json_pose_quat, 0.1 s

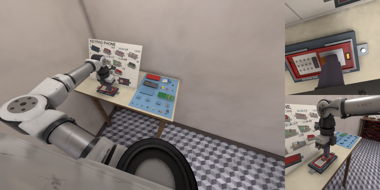R 647 382 25, 0 0 -100, -8 -100 0, 0. Camera 244 20 532, 62 17 -77, 27 -96 0
{"arm": {"position": [0.647, 0.382, 0.025], "rotation": [0.000, -0.999, 0.040, -0.002], "gripper": 0.000}}

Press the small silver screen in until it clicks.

{"arm": {"position": [0.648, 0.379, 0.038], "rotation": [0.000, -0.999, 0.047, -0.002]}}
